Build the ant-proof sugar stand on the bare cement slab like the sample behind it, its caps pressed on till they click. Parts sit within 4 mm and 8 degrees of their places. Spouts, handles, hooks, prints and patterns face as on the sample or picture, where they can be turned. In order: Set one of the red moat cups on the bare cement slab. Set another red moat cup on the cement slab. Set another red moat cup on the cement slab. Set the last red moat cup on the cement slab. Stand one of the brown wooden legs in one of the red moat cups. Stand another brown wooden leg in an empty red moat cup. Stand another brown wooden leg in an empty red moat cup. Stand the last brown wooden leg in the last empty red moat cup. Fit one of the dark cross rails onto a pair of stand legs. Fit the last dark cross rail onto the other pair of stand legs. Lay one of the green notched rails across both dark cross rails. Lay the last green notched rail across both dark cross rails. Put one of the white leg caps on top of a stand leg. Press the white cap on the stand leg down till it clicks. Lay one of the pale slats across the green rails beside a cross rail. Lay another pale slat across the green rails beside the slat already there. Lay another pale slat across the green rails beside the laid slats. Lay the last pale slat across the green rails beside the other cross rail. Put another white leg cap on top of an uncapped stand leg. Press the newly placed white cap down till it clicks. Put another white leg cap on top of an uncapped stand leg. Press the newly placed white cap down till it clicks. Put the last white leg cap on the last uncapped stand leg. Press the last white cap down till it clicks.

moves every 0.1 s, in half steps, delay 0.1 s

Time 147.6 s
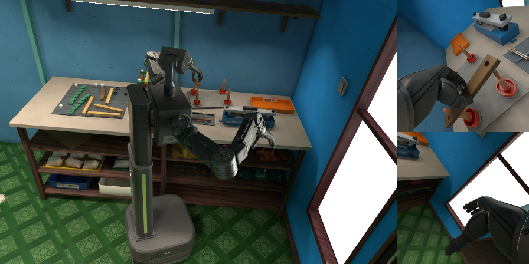C536 R592725540500600500595500531081t513490603i518589604m503590605r489590602l476588586e534693467 L515751754500600500400500493022t513480605i517444606m503445605r490448602l477450592e439695705

L498496494514502498500
L498494492529504498500
L499494488541506496500t500490497
L497494488541506496500
L497494490530504495500
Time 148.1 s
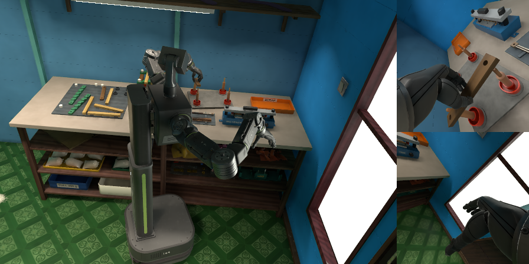C536 R592725540500600500595500531081t513490603i518589604m503590605r489590602l476588586e534693467 L516750753501599517400502495022t513480605i517444606m503446605r490448602l477450592e435689702

hold
hold
L499498498
hold
hold
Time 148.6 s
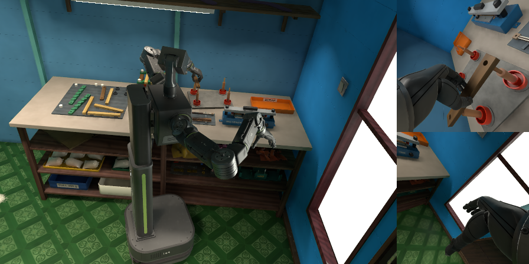C536 R592725540500600500595500531081t513490603i518589604m503590605r489590602l476588586e534693467 L516750753503597526400504497022t513480605i517444606m503446605r490448602l477450592e434686701

L497498497501502502500
L498500499503504503500
L498506499
L499512498
L499518498
L499520496
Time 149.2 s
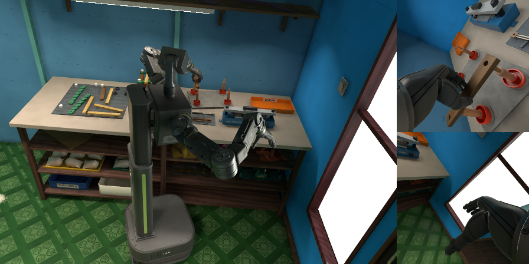C536 R592725540500600500595500531081t513490603i518589604m503590605r489590602l476588586e534693467 L515751753502596527400503499022t513480605i517444606m503446605r490448602l477450592e434687701

L498514499
hold
L498500499
hold
hold
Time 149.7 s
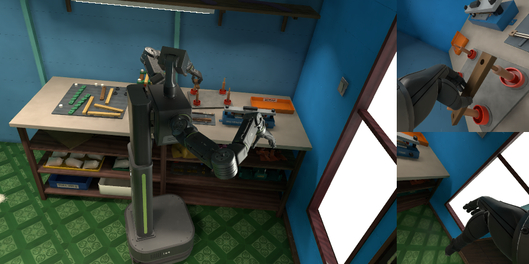C536 R592725540500600500595500531081t513490603i518589604m503590605r489590602l476588586e534693467 L515754753502596527400503499021t512479604i517444606m503447604r490448602l477450592e434688702

L499492496508498498500
L497486497515496495500e497468490
L496482495521496492500e498456486
L496482495522496491500e500454485
L498484494519496492500
L498486494515498494500
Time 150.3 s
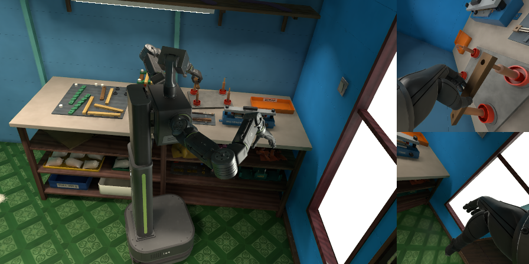C536 R592725540500600500595500531081t513490603i518589604m503590605r489590602l476588586e534693467 L515751753505592538400507497021t512479604i517444606m503447604r490448602l477450592e434680699

hold
hold
L499498498
hold
hold
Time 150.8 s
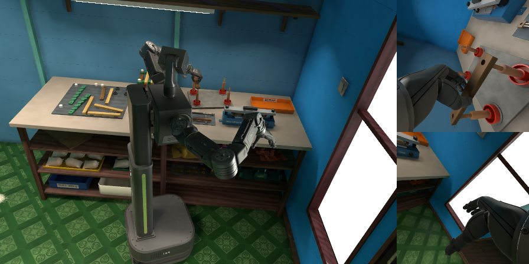C536 R592725540500600500595500531081t513490603i518589604m503590605r489590602l476588586e534693467 L515750752507590543401509496021t512479604i517444606m503447604r490448602l477450592e434677698

hold
hold
hold
hold
L498500499i500509498m500500499
L498500499499498498500
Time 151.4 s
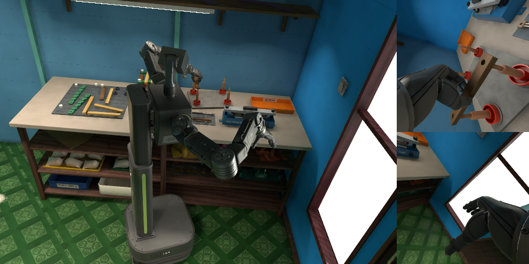C536 R592725540500600500595500531081t513490603i518589604m503590605r489590602l476588586e534693467 L515750752507590543400509496021t512479604i517444606m503447604r490448602l477450592e434677698

L498500499497496497500
L498504499
L498510499
L499516498500500500500
L499520498
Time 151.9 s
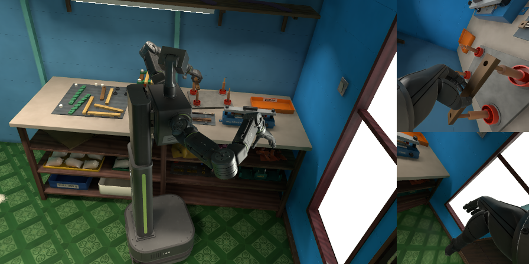C536 R592725540500600500595500531081t513490603i518589604m503590605r489590602l476588586e534693467 L515752752507591541401510495021t512479604i518444606m503446604r490448602l477450592e435678699

L499514498
hold
hold
hold
hold
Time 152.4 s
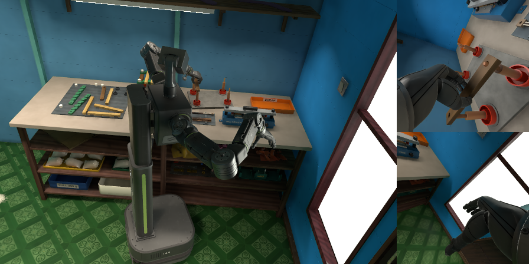C536 R592725540500600500595500531081t513490603i518589604m503590605r489590602l476588586e534693467 L515754752507591542401510495021t512479604i518444606m503446604r490448602l477450592e436678699

L496494501495498497500t503491498i500510497m500500501
L496488501491498497500
L497484503486498496500
L496482501486498494500
L498482501488498495500
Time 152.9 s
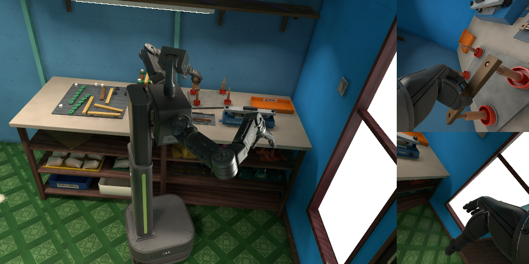C536 R592725540500600500595500531081t513490603i518589604m503590605r489590602l476588586e534693467 L515752753508593537401512493021t513479604i518445606m503446604r490448602l477450592e433681699

L498486499490498495500
L499490498
hold
hold
hold
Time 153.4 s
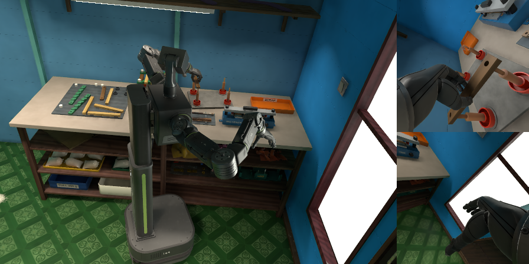C536 R592725540500600500595500531081t513490603i518589604m503590605r489590602l476588586e534693467 L515750753511594532401514491022t513480604i518445606m503446604r490448602l477450592e431684699

hold
hold
L498498499
L496498499
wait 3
L499500498
hold
L500500500501500502500
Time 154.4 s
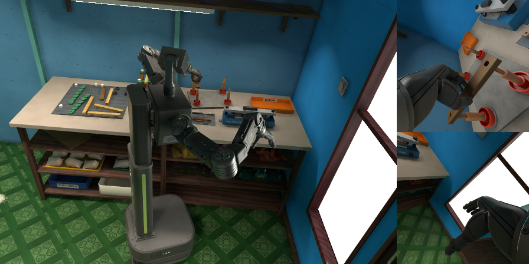C536 R592725540500600500595500531081t513490603i518589604m503590605r489590602l476588586e534693467 L515750753511594532401514491022t513480604i518445606m503446604r490448602l477450592e431684699

L500500500501500504500
L500504500
L500510500
L499516498
L498520499
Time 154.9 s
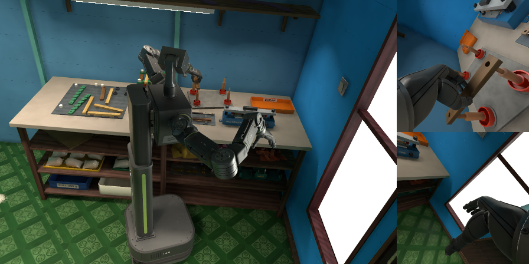C536 R592725540500600500595500531081t513490603i518589604m503590605r489590602l476588586e534693467 L515752753509594532401512491022t513480604i518445606m503446604r490448602l477450592e432685700

L498516499
L498508499
hold
hold
L499508496502500499500
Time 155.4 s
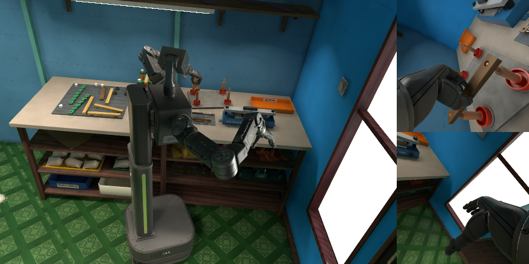C536 R592725540500600500595500531081t513490603i518589604m503590605r489590602l476588586e534693467 L515754753509594532401512491022t513480604i518445606m503446604r490448602l477450592e432686700

L499520498
L499528498502500501500
L498526499
L498520499
L498516499
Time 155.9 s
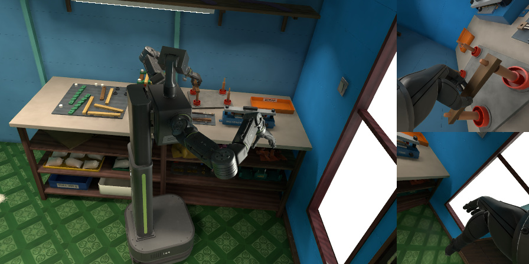C536 R592725540500600500595500531081t513490603i518589604m503590605r489590602l476588586e534693467 L515759753509594533401512491022t513480604i518445606m503446604r490448602l477450592e433687701

L498510499502498499500
hold
hold
hold
hold
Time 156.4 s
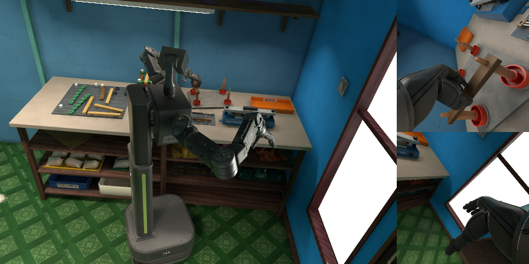C536 R592725540500600500595500531081t513490603i518589604m503590605r489590602l476588586e534693467 L515761753508594534401512491022t513480604i518445606m503446604r490448602l477450592e434687701

Lt501495499i499505499
L499500498t500501500i500501500
Li500499500m500499500r500499500l500499500
L499498498t500502500i500498500m500498500r500498500l500498500
L498492499t500502500i500498500m500497500r500497500l500497500
L498484499t500503500i500497500m500496500r500496500l500496500
L498474499t500505500i500492499m500493500r500490500l500492500
L498466499t500503500i500494499m500494501l500491500
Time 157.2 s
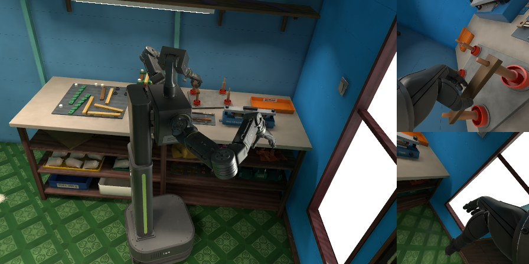C536 R592725540500600500595500531081t513490603i518589604m503590605r489590602l476588586e534693467 L515759753508594534401512491029t513483604i518441606m503443604r490445602l477446592e434686701

L499458498t500501500l501491500
L499452498i499499500m500498501l500493499
L499446498i499500500
L498444499
L499458498i500501500l500499500
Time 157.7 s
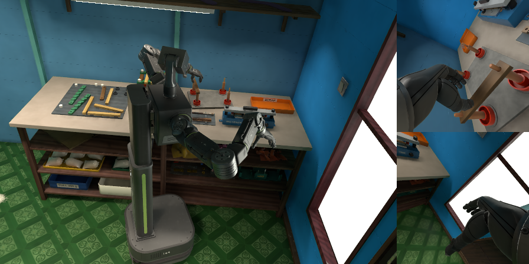C536 R592725540500600500595500531081t513490603i518589604m503590605r489590602l476588586e534693467 L515749753508594534401512491036t513485604i517436606m503437606r490437602l477435591e432682699

L498476499
hold
hold
hold
hold
B496501500
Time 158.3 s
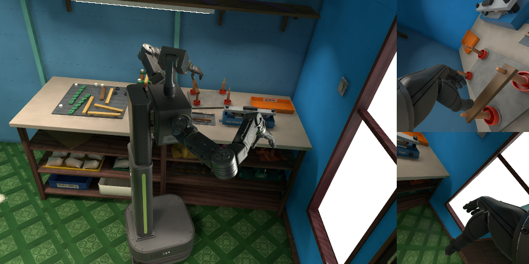C536 R592725540500600500595500531081t513490603i518589604m503590605r489590602l476588586e534693467 L515746753508594534401512491036t513485604i518437606m503437606r490437602l477434592e431682698

B490504500
B483506500
B477508500
B470511500
B464514500
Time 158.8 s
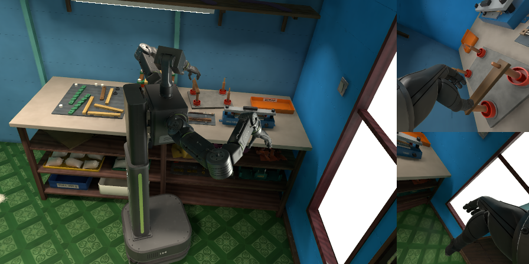C536 R586725540500600500595500531081t513490603i518589604m503590605r489590602l476588586e527693467 L508746753508594534401512491036t513485604i518437606m503437606r490437602l477434592e424682698

B458515500
B453517500
B448519500
B443520500
B440521501
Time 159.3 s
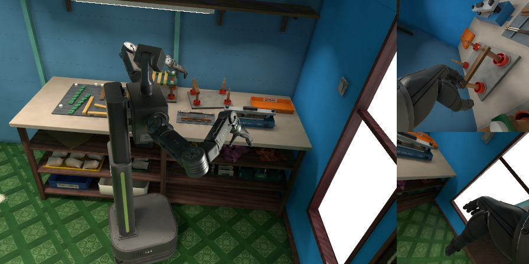C536 R561725541500600500595500531081t513490603i518589604m503590605r489590602l476588586e502693468 L483746754508594534401512491036t513485604i518437606m503437606r490437602l477434592e399682699

B437523501
B435524500
B433524500
B432524500
B432525500
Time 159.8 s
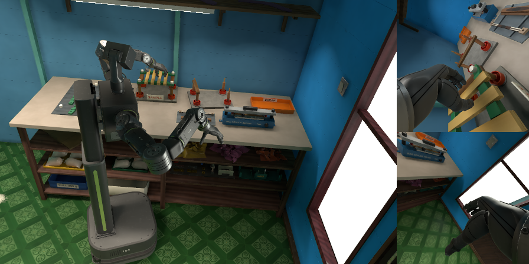C536 R524725542500600500595500531081t513490603i518589604m503590605r489590602l476588586e465693469 L446746756508594534401512491036t513485604i518437606m503437606r490437602l477434592e362682701

B433524500
B434524500
B436523500
B439522500
B442521501
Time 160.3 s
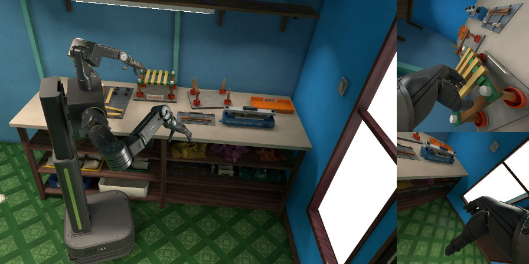C536 R482725544500600500595500531081t513490603i518589604m503590605r489590602l476588586e420693471 L404746757508594534401512491036t513485604i518437606m503437606r490437602l477434592e317682702

B446519501
B451518500
B456516500
B462514500
B468512500
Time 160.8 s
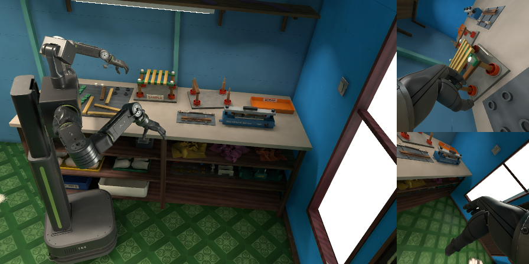C536 R453725545500600500595500531081t513490603i518589604m503590605r489590602l476588586e393693472 L375746758509594534401512490036t513485604i518437606m503437606r490437602l477434592e289682703

B474510500
B480507500
B487504500
hold
hold
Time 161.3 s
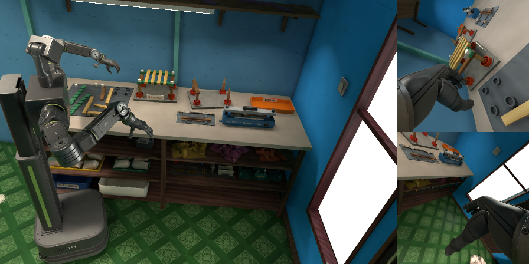C536 R441725545500600500595500531081t513490603i518589604m503590605r489590602l476588586e383693472 L363746758509594534401513490036t513485604i518437606m503437606r490437602l477434592e280682703

hold
hold
hold
hold
L484516496496500501500
